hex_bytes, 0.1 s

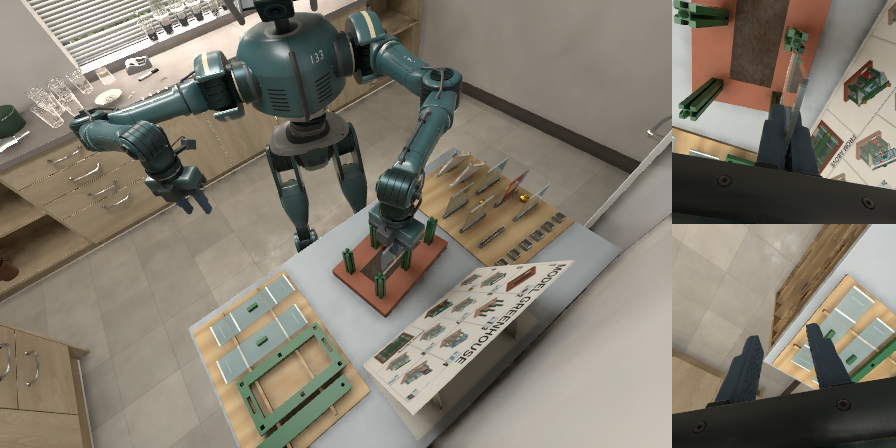R -417 548 471, 1 100 0, 100 -1 -9, 40. L 54 631 369, 0 100 0, 72 0 -69, 2. Base. Camera 1641, -11 81 58, 99 13 0

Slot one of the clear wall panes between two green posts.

800800800800800800A1B7FE7FF808800800800FFF800800800
